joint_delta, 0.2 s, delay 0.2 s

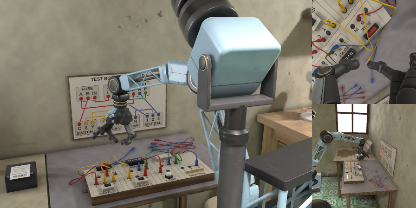R joints 14 22 28 87 -9 71 -14, 733 96 962, 4 4 -100, 87 49 6, 19, tips 0 -24 157, 30 123 158, 0 19 159, -30 123 158. Torso joints 239. Camera -469 645 1519, 82 -51 -27, -53 -85 0

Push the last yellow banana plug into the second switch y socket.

R453558425439483482740501t500501501i500501499m500502500r500501498
